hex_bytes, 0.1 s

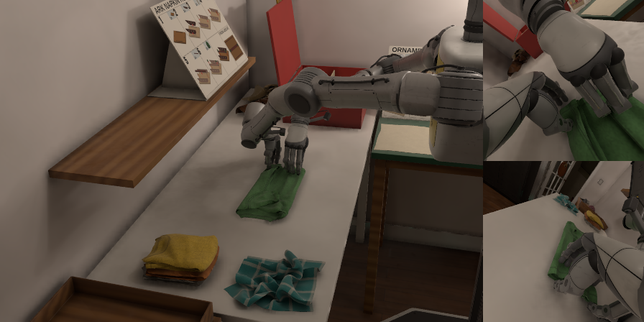R 160 865 1663, -4 99 -11, -35 -12 -93, 39, tips 14 23 134, 25 78 136, 7 78 136, -11 79 131. L 73 862 1701, -1 100 -4, -35 -4 -94, 38, tips 14 -24 134, 25 -78 135, 6 -78 135, -11 -79 132. Base. Camera 888, -2 45 89, 100 4 0

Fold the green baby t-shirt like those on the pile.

802801829800800800A0E8008008008008008008008008008008008007FC803822800800800A0D800800800800800800800800800800800800800800800
